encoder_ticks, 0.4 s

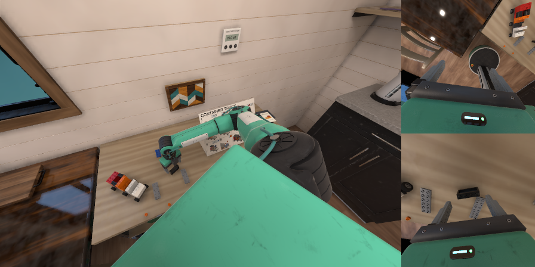R joints 49 45 -81 105 -124 77 58, 486 -215 75, 0 0 -100, 5 -100 0, 84. L joints 143 78 -122 129 111 -100 50, 391 374 500, 0 0 -100, 0 -100 0, 110. Torso joints 771. Base. Head -46 49. Camera 109 -55 796, 46 -47 -75, -72 -70 0
2605,2565,1122,3242,640,2928,2709,84,3680,2937,658,3516,3307,915,2614,110,771,0,0,2048,1526,2601

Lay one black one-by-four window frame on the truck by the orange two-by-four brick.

2598,2560,1119,3230,634,2920,2705,84,3680,2937,658,3516,3307,915,2614,110,771,0,0,2048,1526,2601
